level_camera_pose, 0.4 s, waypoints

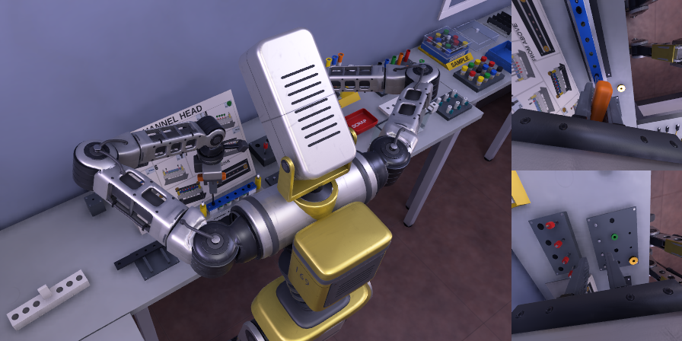R 183 1044 1051, 0 100 0, 56 0 -83, 27. L -86 1018 809, 0 100 0, 11 0 -99, 15. Base. Camera 1216, 2 76 65, 100 -3 0
R546761513500600500556500417027 L479754452500600500511500401015 B500500500

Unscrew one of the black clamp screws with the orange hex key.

L479754452500600500426500433000
